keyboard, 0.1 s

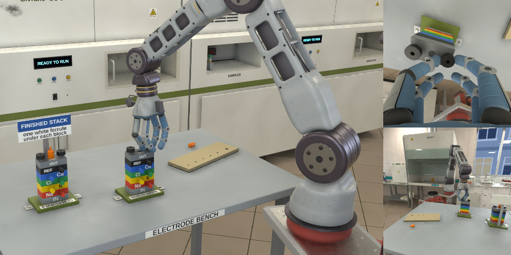R -97 543 1428, 11 99 -8, 63 0 78, 22, tips 18 -18 147, 18 20 147, -18 15 147, -18 -15 146. Base. Camera 699, 1 32 95, 100 -3 0

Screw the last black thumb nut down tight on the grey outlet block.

> s1 e3 x15 index 0 -10 -2 middle 0 -4 -2 ring 0 4 -2
